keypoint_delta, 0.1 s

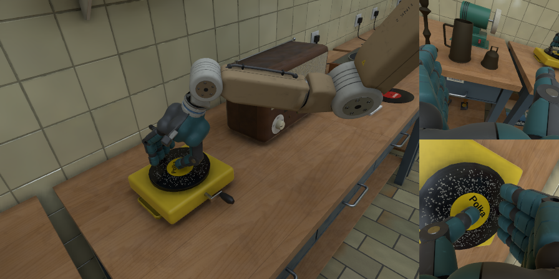R -146 430 618, -45 87 20, -79 -49 36, 32, tips 0 -30 180, 43 28 183, 14 28 183, -14 28 183, -43 28 183. L -147 410 -134, -68 7 73, 69 -27 67, 156, tips 0 97 180, 43 -93 183, 14 -93 183, -14 -93 183, -43 -93 183. Camera 559, -5 53 85, 100 9 0

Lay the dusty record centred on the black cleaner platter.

R496503506502502499495497502t500496501i500500500m500500500r500501500l500501500 L500500500499500501499500501
